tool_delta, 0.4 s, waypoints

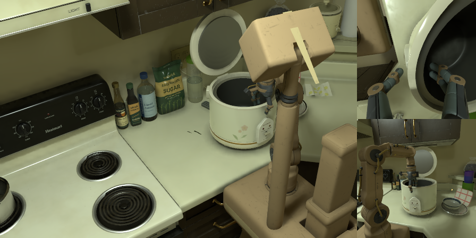R 266 919 1303, -5 99 10, -46 -11 88, 49, tips 0 -32 122, 10 31 123, -10 32 123. Camera 1133, -4 59 81, 100 7 0

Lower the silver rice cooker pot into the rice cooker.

R500488480500500500499t500500500i500500499m500500500
